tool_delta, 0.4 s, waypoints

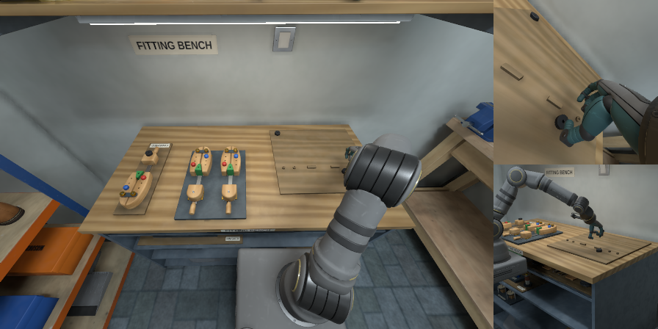R 427 547 476, 0 100 0, 13 0 99, 26, tips 13 13 90, 13 66 92, 5 37 62. Base. Head 0 49. Camera 624, 0 76 65, 100 0 0

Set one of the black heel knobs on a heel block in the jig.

R501500500500500500501t500500500i500500500m500499499 B500476500
